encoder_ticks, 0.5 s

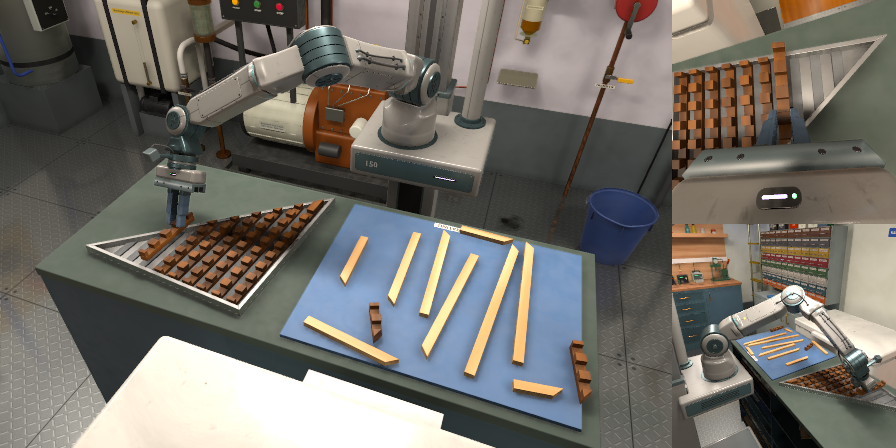R joints 15 62 -52 88 93 63 86, 573 -410 66, 54 5 -84, -10 -99 -13, 18. Torso joints 513. Base. Camera 1286 243 791, -73 -27 -63, -35 94 0
2221,2754,1456,3054,3101,2767,3022,18,513,0,0,2048

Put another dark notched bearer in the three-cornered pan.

2226,2766,1468,3054,3113,2757,3009,0,513,0,0,2048
